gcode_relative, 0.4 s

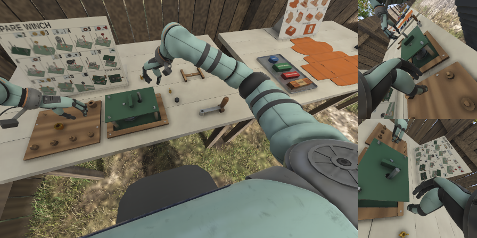R 535 -39 134, 0 0 -100, 59 81 -1, 25, tips 13 21 104, 21 59 105, 5 58 105. L 472 277 86, 0 0 -100, -27 96 0, 26, tips 13 -20 105, 20 -59 106, 5 -59 106. Base. Camera 129 -20 500, 47 -17 -87, -28 -96 4

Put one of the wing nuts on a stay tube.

T1 G91 G1 X17.9 Y-34.1 Z-1.1 A0.1 B-0.2 C16.3 S26.6
